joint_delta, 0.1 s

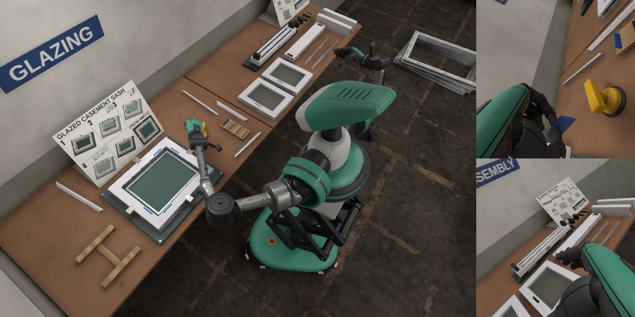R joints -16 29 98 135 81 -91 60, 253 -527 304, 78 35 -52, 41 -91 0, 96, tips 15 -12 123, 21 106 124, 4 106 125, -13 107 122, -28 104 102. L joints 105 60 -104 103 80 -19 -20, 626 155 129, 55 -4 -83, -40 87 -30, 0, tips 17 -37 106, 19 -52 108, 6 -44 65, -10 -43 57, -22 -41 53. Torso joints 203. Base. Camera -4 783 1263, 27 -47 -84, -82 -57 5

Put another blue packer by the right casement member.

R500500499500500500501500 L470496549426748421179500t500496498i501504498m500500500r500500500l501500500 B500500500
